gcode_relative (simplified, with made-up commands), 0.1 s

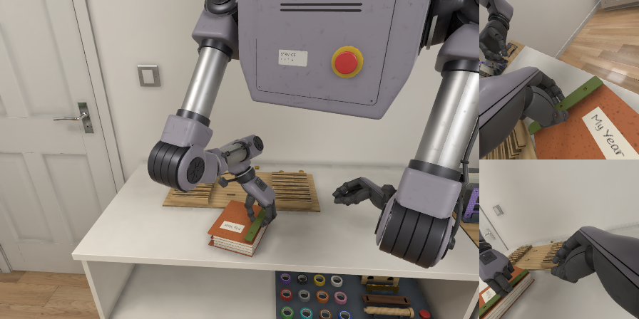R 212 -17 154, -19 83 -53, 92 34 20, 4, tips 15 37 125, 21 57 125, 5 57 125, -12 57 122, -30 58 110. L 107 191 67, 0 8 -100, -7 99 8, 19, tips 15 -30 124, 22 -64 125, 5 -63 126, -12 -42 56, -28 -39 51. Base. Camera -604 -160 690, 77 45 -46, 50 -87 -2

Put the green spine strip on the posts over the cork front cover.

T2 G91 G1 X-0.2 Y0.1 Z-1.0 A0.6 B0.3 C0.0 S5.5
T2 M100 (thumb) -1.0 8.0 2.0
T2 M100 (index) 0.0 -2.0 1.0
T2 M100 (middle) 0.0 -3.0 2.0
T2 M100 (little) 0.0 2.0 0.0
